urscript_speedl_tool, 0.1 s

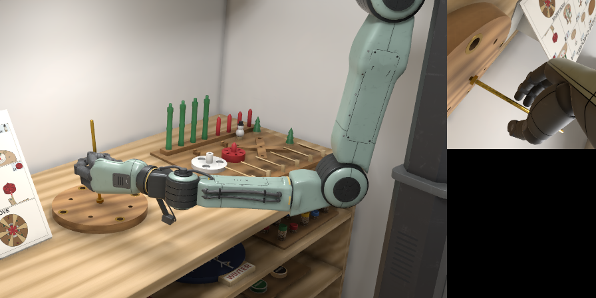R -249 600 1383, -39 1 92, -92 3 -39, 38, tips 20 28 148, 31 85 150, 8 85 149, -14 49 79. Base. Camera 726, 3 36 93, 100 -7 0

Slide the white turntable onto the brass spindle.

speedl(in_tool([0.000, -0.001, -0.005, 0.00, 0.00, 0.00]), a=5)
rq_move(171)
set_thumb([0.000, 0.000, 0.000])
set_index([0.000, 0.000, 0.000])
set_middle([0.000, 0.000, 0.000])
set_ring([0.000, 0.000, 0.000])
set_base([0.000, 0.000, 0.00])
